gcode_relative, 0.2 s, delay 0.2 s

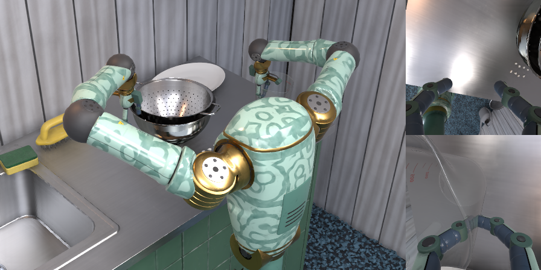R 377 -414 123, 4 -23 -97, -17 96 -23, 0, tips 0 -2 95, 0 6 95. L 408 56 242, 9 -24 -97, 34 -91 25, 36, tips 0 23 96, 0 -23 96. Camera -670 877 1156, 58 -57 -58, -70 -72 1

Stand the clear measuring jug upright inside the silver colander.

T1 G91 G1 X0.4 Y2.1 Z35.1
T2 G91 G1 X0.0 Y0.0 Z0.0 A0.0 B0.0 C0.0 S35.9
